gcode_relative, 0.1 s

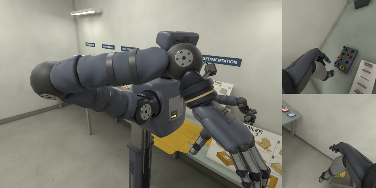R 424 -330 533, 0 0 -100, 100 0 0, 96, tips 15 -12 123, 21 106 124, 4 106 125, -13 107 122, -28 104 102. L 351 693 143, 0 0 -100, -56 -83 0, 14, tips 14 -26 124, 15 -68 126, 6 -44 74, -10 -40 66, -21 -39 59. Base. Camera 475 -622 777, -65 67 -36, 71 70 2

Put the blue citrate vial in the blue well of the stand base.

T2 G91 G1 X6.3 Y9.7 Z-14.2 A-0.1 B0.1 C-0.3 S14.5
